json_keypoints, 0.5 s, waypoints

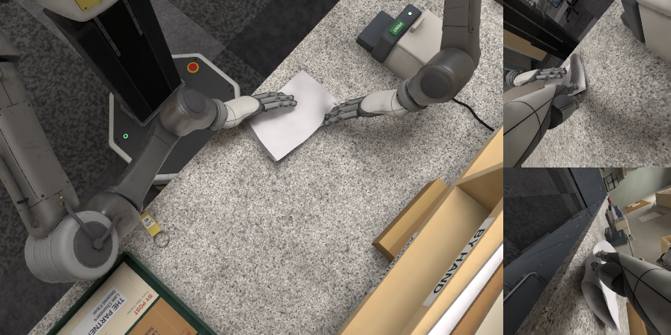R 422 6 -4, 49 -3 -87, 10 99 3, 40, tips 30 105 101, 29 155 104, 5 166 110, -19 156 105. L 642 168 55, 39 -24 -89, 91 25 33, 39, tips 31 -105 101, 29 -155 105, 4 -165 110, -19 -156 105. Camera 623 -233 953, -15 17 -97, 75 66 -1
{"right": {"points": [363.3, 8.7, 100.6, 419.0, -24.1, -4.8, 424.9, 35.4, -3.2], "thumb": [30.4, 104.6, 101.2], "index": [28.7, 155.3, 104.5], "middle": [4.8, 165.8, 110.1], "ring": [-19.1, 156.4, 105.4]}, "left": {"points": [595.2, 196.7, 161.8, 669.2, 175.0, 65.2, 615.4, 160.1, 45.5], "thumb": [30.5, -104.9, 100.8], "index": [28.7, -155.0, 104.8], "middle": [4.4, -165.5, 110.3], "ring": [-18.8, -156.3, 105.4]}}

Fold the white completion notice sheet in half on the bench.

{"right": {"points": [363.4, 8.6, 100.6, 419.1, -23.5, -4.9, 424.9, 34.5, -3.3], "index": [28.8, 154.5, 104.0], "middle": [4.8, 165.6, 110.4], "ring": [-19.2, 156.6, 104.9]}, "left": {"points": [590.4, 197.9, 148.6, 663.8, 176.0, 51.8, 610.6, 161.3, 32.4], "thumb": [30.0, -104.1, 100.6], "index": [29.1, -154.6, 104.2], "middle": [4.7, -165.1, 110.7]}}
